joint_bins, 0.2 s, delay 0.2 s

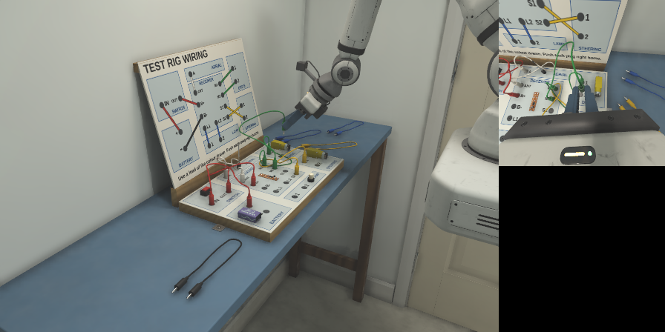R joints 18 40 127 -37 -30 9, 591 -105 948, 65 10 -75, 18 -98 3, 10. Torso joints 613. Base. Camera 91 908 1346, 48 -77 -43, -85 -53 0

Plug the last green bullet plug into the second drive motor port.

128 136 125 131 124 124 0 128 128 128 128
